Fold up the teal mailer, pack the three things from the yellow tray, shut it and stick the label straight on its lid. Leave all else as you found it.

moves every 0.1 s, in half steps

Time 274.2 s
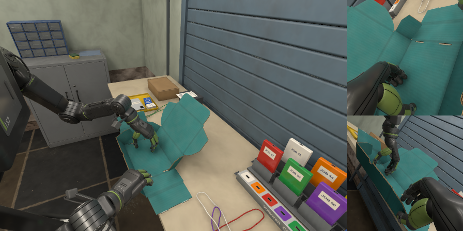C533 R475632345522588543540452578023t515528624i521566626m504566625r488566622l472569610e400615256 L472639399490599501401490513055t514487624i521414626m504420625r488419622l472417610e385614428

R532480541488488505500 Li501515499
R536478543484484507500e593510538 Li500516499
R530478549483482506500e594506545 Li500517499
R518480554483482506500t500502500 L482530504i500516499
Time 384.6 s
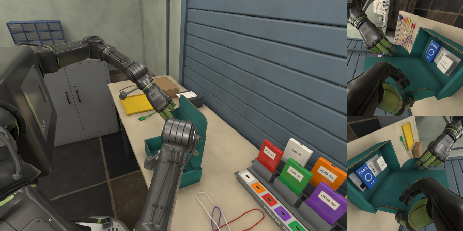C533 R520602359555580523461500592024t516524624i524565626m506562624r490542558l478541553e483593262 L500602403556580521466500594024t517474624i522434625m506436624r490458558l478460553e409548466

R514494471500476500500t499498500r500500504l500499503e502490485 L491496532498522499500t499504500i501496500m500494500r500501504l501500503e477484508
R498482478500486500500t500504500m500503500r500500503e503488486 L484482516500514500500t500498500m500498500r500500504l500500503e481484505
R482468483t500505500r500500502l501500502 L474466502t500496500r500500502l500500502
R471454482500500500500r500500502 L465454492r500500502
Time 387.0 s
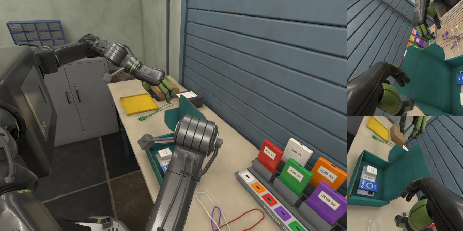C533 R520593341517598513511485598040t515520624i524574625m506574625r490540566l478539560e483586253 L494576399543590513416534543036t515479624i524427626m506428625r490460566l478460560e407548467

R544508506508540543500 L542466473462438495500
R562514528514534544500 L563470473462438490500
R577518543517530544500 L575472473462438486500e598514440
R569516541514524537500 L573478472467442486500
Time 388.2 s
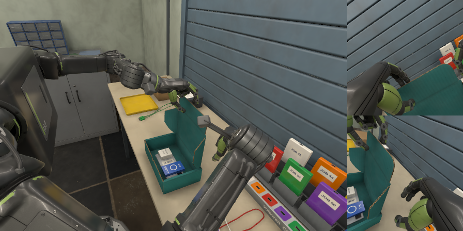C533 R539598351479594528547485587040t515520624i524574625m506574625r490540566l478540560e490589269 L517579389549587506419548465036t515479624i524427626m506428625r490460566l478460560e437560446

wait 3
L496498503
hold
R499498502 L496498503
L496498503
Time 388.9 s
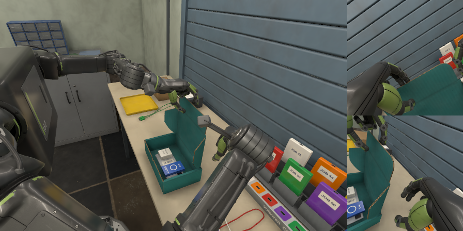C533 R539598351479594528547485587040t515520624i524574625m506574625r490540566l478540560e490589270 L517579389549587506419548465036t515479624i524427626m506428625r490460566l478460560e437560447

hold
L496498503
hold
Lt500497500i500504500m500503500
L498496499t500494500i500507500m500505500
L499496497i500507500m500505500
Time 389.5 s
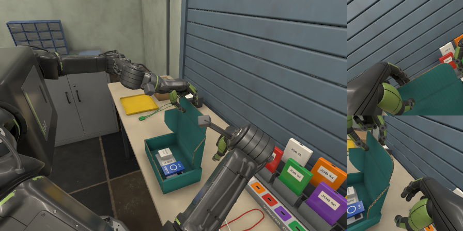C533 R539598351479594528547485587040t515520624i524574625m506574625r490540566l478540560e490589270 L517579389549587506419548465030t515476624i524431626m506430625r490460566l478460560e437560447

L499496497501502498500t500495500i500507500m500505500
L497498498502502497500t500496500i500507499m500505500
L496498500502500492500t500496500i500507499m500505500
L495500502504500489500t500496500i500506500m500506500
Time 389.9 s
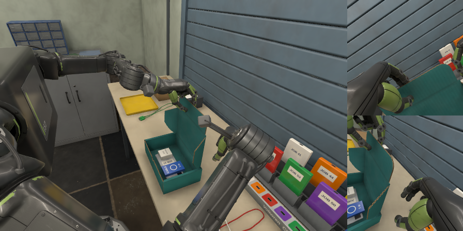C533 R539598351479594528547485587040t515520624i524574625m506574625r490540566l478540560e490589270 L517579389552585507421551467017t516470625i524440625m506437626r490460566l478460560e437561446

L493500501506500485500t499495500i500505500m500506500
L492500498508500482500t499495500i500505500m500506500
L490502497510500478500t500495500i500506500m500506500
L488504498511500472500t500499500i500501500m500506500e496514500
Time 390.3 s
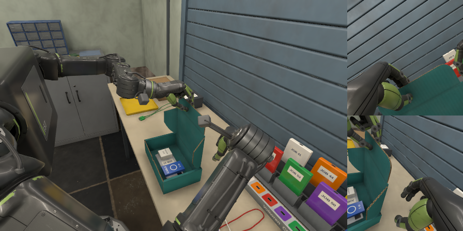C533 R539598351479594528547485587040t515520624i524574625m506574625r490540566l478540560e490589270 L516579389563577511428563470007t515466625i525444627m506444626r490460566l478460560e436564447

L484506496512500470500t500496499i499505498m500502499e494520499
L482508495514500471500t502481493i497513495m499506496r500500498l501500499e495524497
L479510493513500473500t504468486i495519492m499512492r500500497l501500497e496524495
L477512492512500475500t505462480i494523489m499516490r500500497e497524494
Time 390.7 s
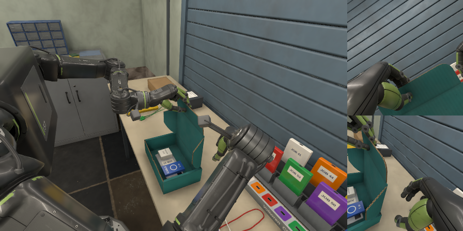C533 R539598351479594528547485587040t515520624i524574625m506574625r490540566l478540560e490589270 L514580388578560518444579476002t515464624i524444626m506448624r490460564l479460558e435568446

L477516492512500475500r500500497l500500497e495528493
L477520492511500476500t504468484i496520491m498513492e497524494
L478524495509500480500t502485495i499508498m500506497r500500499l501500500
L481528494508500482500t500501500i500498501m500499500r500500502l500500502
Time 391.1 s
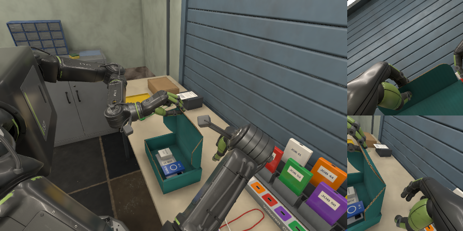C533 R539598351479594528547485587040t515520624i524574625m506574625r490540566l478540560e490589270 L509582386587544521459589482000t515461623i524447625m508448624r490460562l479460556e434573445

R499498502 L483534493510500483500t500504500i500496500m499498500
L486540492509500484500t500502501i500499500m500502500r500500501l500500501
L488540493507500483500t500503501i500500499m500500499
L490544494506500485500t500503501i499499500m499500499
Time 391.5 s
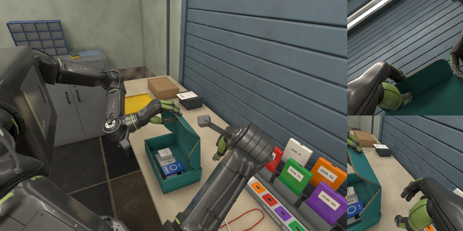C533 R539598351479594528547485587040t515520624i524574625m506574625r490540566l478540560e490589270 L506587384592532524470595487006t515463624i524441626m507443626r490460564l479460557e434579442

L496546495508500486500t500509500i500492499m499492498r500500501l500500501
L499546497507502488500t500502500i499498498m499499497r500500502e484538487
L501544498504502493500t500508500i499494497m499494497r500500503e483536489
L501540503502500497500m499498497r500500503l500500501
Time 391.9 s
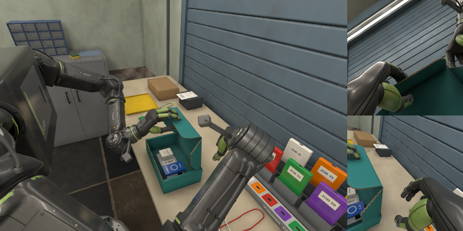C533 R539598351479594528547485587040t515520624i524574625m506574625r490540566l478539560e490589270 L505595383595520525482598492026t515470624i524428626m507428626r490460565l478460558e431587439

L501528503i499500498r499500503
Li500505499m499505498
L499506502i500506499m499507499r499500500l501501501
Li500507499m500508499r500500499
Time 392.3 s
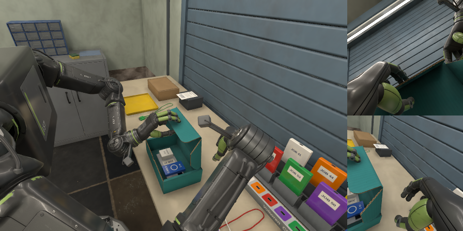C533 R539598351479594528547485587040t515520624i524574625m506574625r490540566l478540560e490589270 L505598383595518525483598492035t515475624i523425624m506425624r489460567l479461559e431588438

Li500508499m500509499
Lt500503500i500505500m500506500
L501512503t500496499i500499500m500501500r500500499l500500499
L504522505t500502500i500502501m500503500l500499500
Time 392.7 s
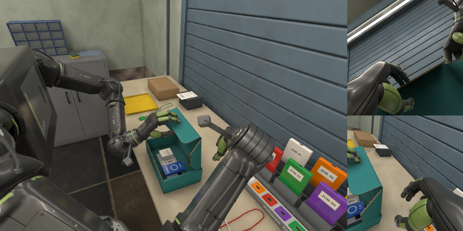C533 R539598351479594528547485587040t515520624i524574625m506574625r490540566l478540560e490589270 L505598383595518525483598492035t515475624i524426625m506425625r490460566l479461559e431589438

L504526505
L504526505501500503500t500507500i500503500m501505499
L496512500498500508500m500507499
L481492494494500519500t500503500m500509498l500501500
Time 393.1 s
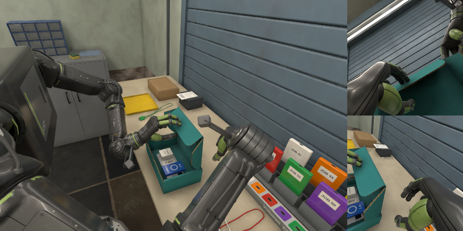C533 R539598351479594528547485587040t515520624i524574625m506574625r490540566l478539560e490589270 L505602383595520525482598492041t515480624i524426626m507422626r490460566l479460560e430590437

L464464487486500533500m500509498e498480520
L451438482478498547500e503474520
L445424479476500555500i499500500e509474512
L443424480476502555500i500499500e518476501
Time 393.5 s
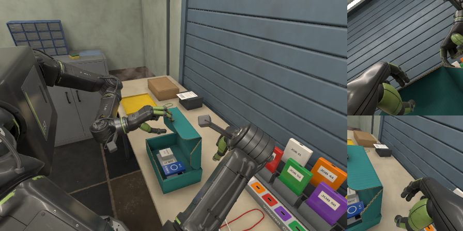C533 R539598351479594528547485587040t515520624i524574625m506574625r490540566l478540560e490589270 L496592380583552520452585479038t515481624i524427625m507429624r490460566l478461560e430585441

L452440501479512555500m499500500
L468464533482526549500m500496501
L475484566483536543500e395454606
L475494587481542538500m500497501e345454613
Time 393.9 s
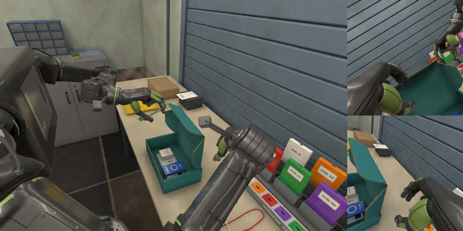C533 R540598351479594528547485587040t515520624i524574625m506574625r490540566l478540560e490589270 L488584385559581499420557481039t515481624i524426625m507427625r490460566l478461560e421577454

L471500589482542533500e331446594
L468502583482540531500m500499500e347432566
L482508573486536529500
L522514567490530522500
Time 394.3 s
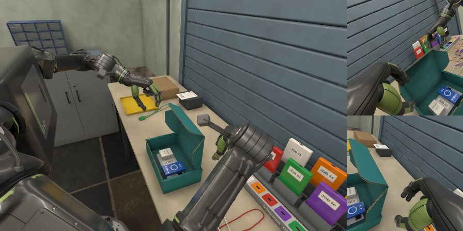C533 R539597351479594528547485587040t515520624i524574625m506574625r490540566l478540560e490589270 L481586402533591476406535503040t515481624i524426625m506426625r490460566l478461560e390564469

L555522562493522517500
L570530560496518516500
L573532559497518514500
L570530555498518512500
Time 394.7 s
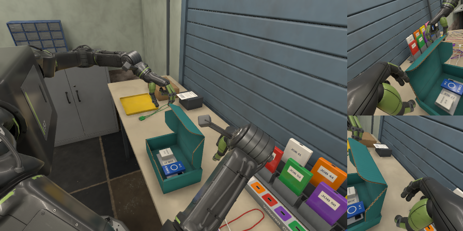C533 R539598351479594528547485587040t515520624i524574625m506574625r490540566l478540560e490589270 L495592415517593468404523517040t515481624i524426625m507426625r490460566l478461560e395562469

L563528551499516513500
L550522542500512512500
L534514526499508506500
L515506511
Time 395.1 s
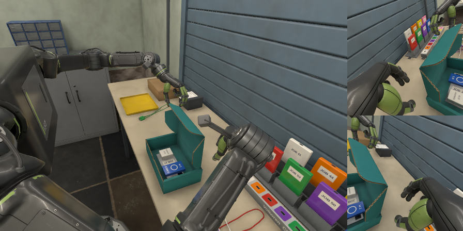C533 R539598351479594528547485587040t515520624i524574625m506574625r490540566l478540560e490589270 L506597423506593465405516526040t515481624i524426625m507426625r490460566l478461560e407564465

L501500503
hold
hold
hold
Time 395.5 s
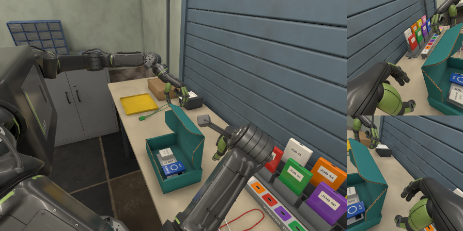C533 R539598351479594528547485587040t515520624i524574625m506574625r490540566l478540560e490589270 L507597424506593465405516526040t515481624i524426625m507426625r490460566l478461560e407564465

hold
L499500497
hold
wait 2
R488498505501500498500 L498498487501502498500
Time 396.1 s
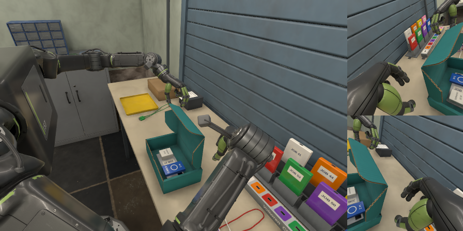C533 R539598351479594528547485587040t515520624i524574625m506574625r490540566l478540560e490589270 L507597424506594465405516526040t515481624i524426625m507426625r490460566l478461560e407564465

R476498510503502495500 L497498473503502495500
R466498516504502493500 L495498463504502493500
R462498518504502493500 L496496459504502493500
R462498520502504492500 L497496457501502494500
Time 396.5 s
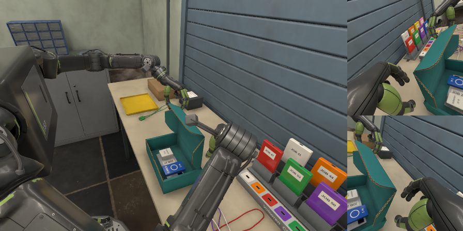C533 R533598355483594530547481586040t515520624i524574625m506574625r490540566l478540560e488591268 L507597417509594467406519528040t515481624i524426625m507426625r490460566l478461560e407565465

R464500523 L497498457501502494500
R471498523501500498500 L498500462
R477498521 L499498470e514496496
R477500521501500498500 L499498470501500498500e510492499
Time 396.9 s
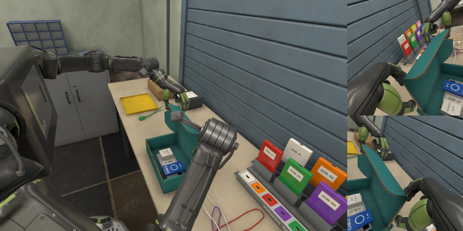C533 R527598359486594531548479585040t515519624i524574625m506574625r490540566l478540560e486594269 L507598409512594468407521529040t515481624i524426625m507426625r490460566l478461560e409565464

R472500521502500497500 L493500467e509500496
R470500509503500495500 L484500471502500497500
R470504497503500495500 L475502479501502494500t501498500
R466510488503500490500 L466508483503500490500
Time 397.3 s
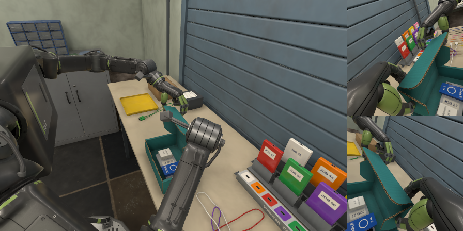C533 R522599362489594532547476585042t514518624i524575625m506574625r490540566l478540560e484596268 L504598403514594469408524530042t514483624i524426625m507426625r490460566l478461560e408565464

R460514485506500485500 L459514484506500485500t501497500
R459516484507500483500t502502500i500499501 L460518482507500483500
R460520485507500483500 L461520483507500483500t502497500
R464522487506500485500 L465520485506502485500
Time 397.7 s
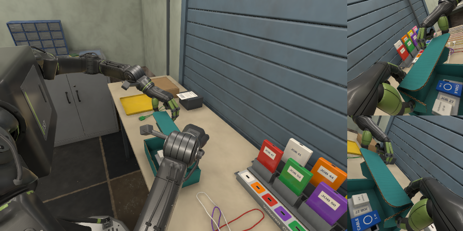C533 R514602359501593537544467583041t514519624i524575626m506574625r490540566l478540560e476600259 L496602400526593474411533531041t514481624i524425625m507426625r490460566l478461560e400569466

R467522489505500487500 L468522487505502487500
R471522491504500489500t503502500 L470524488504500489500
R472524489506500490500 L470524488506500490500
R474526490505500491500 L472526489505500491500t502498500
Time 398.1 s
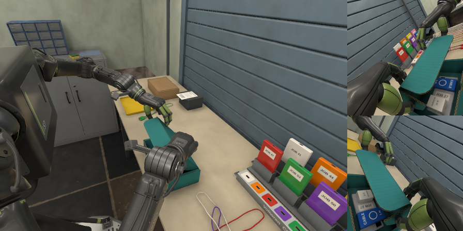C533 R508607356510591540540459582041t515519624i524575626m506574625r490540566l478540560e467602253 L490607398534591477415541532040t515481624i524425625m507426625r490460566l478461560e393574466

R476528489501500494500i500499499 L475528491503500495500
R478530486 L472530496
R478532478i500498499 L470532500
R480534475498500503500 L470534504498500503500i499503500
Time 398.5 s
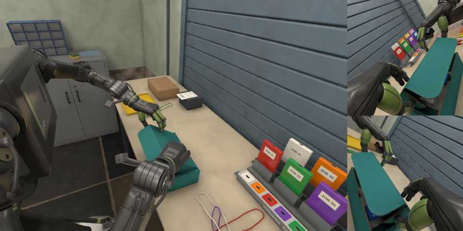C533 R503614353512590541539458582041t516519624i524576625m506574625r490540566l478540560e460603247 L485614397537590478416542533040t515480624i524424625m507426625r490460566l478461560e387578465

R484532480499500506500e478500481 L473532503497500505500
R491520488499500506500i500497500e488502493 L483520502500500504500i499504500
Rt499500500 Lt499501500
Rt498499500i500497500
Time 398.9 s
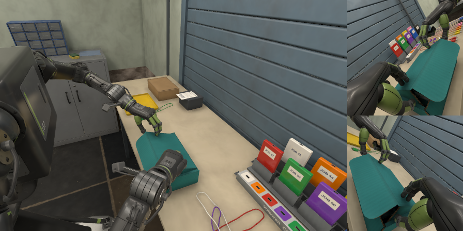C533 R501619350509591540541460582039t517520624i524575625m506574625r490540566l478540560e457603245 L481618398534591477414540532039t516479624i523425626m507426625r490460566l478461560e384579465

Li500503500
Lt499501500
hold
Li500502499
R497500496
Li501502499
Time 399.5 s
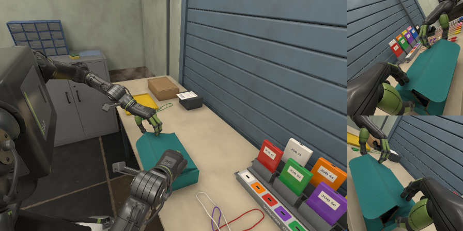C533 R501619350509591540541460582039t515520624i524574625m506574625r490540566l478540560e457603245 L481618398534591477414540532039t515480624i523426625m507426625r490460566l478461560e384579465

hold
R498498499
Ri499498500 Li500501500
R496498495 L494496499
R491494491 L488494500
